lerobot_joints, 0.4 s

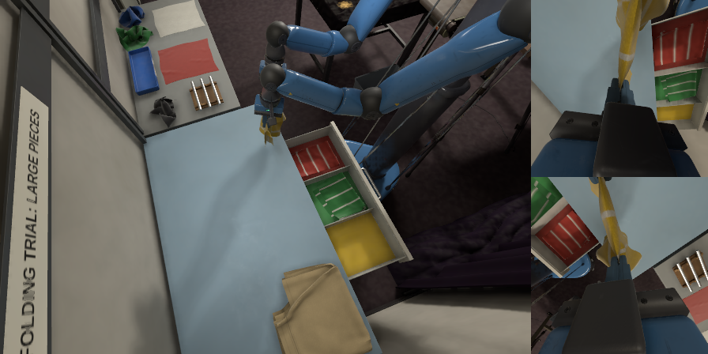R joints -11 19 99 10 -105 -59, 562 -89 1059, 18 20 -96, 95 -30 12, 3. L joints -19 30 81 0 -105 -89, 600 39 1055, 11 -3 -99, -95 30 -11, 6. Torso joints 827. Base. Camera 691 596 1826, -5 -41 -91, -98 20 -4
{"right_j1.pos": -10.6, "right_j2.pos": 18.6, "right_j3.pos": 99.1, "right_j4.pos": 9.7, "right_j5.pos": -104.9, "right_j6.pos": -59.2, "right_grip.pos": 3, "left_j1.pos": -18.8, "left_j2.pos": 30.3, "left_j3.pos": 80.8, "left_j4.pos": -0.2, "left_j5.pos": -104.8, "left_j6.pos": -89.1, "left_grip.pos": 6, "t1.pos": 827.4, "forward.pos": 0.0, "left.pos": 0.0, "turn_left.pos": 0.0}

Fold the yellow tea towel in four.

{"right_j1.pos": -7.3, "right_j2.pos": 15.8, "right_j3.pos": 103.5, "right_j4.pos": 9.1, "right_j5.pos": -105.5, "right_j6.pos": -58.3, "right_grip.pos": 6, "left_j1.pos": -22.2, "left_j2.pos": 31.6, "left_j3.pos": 78.9, "left_j4.pos": -0.2, "left_j5.pos": -102.8, "left_j6.pos": -89.6, "left_grip.pos": 0, "t1.pos": 827.4, "forward.pos": 0.1, "left.pos": -0.1, "turn_left.pos": 0.0}
